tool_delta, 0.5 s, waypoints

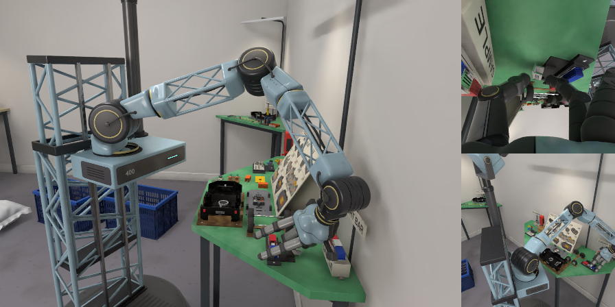R 209 509 812, -21 81 55, -96 -6 -27, 29, tips 0 -28 176, 30 124 158, 0 25 178, -30 124 157. Camera 545, 1 28 96, 100 -2 0

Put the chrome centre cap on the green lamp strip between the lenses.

R505500514502500501499t500501500i500501499m500498500r500501500
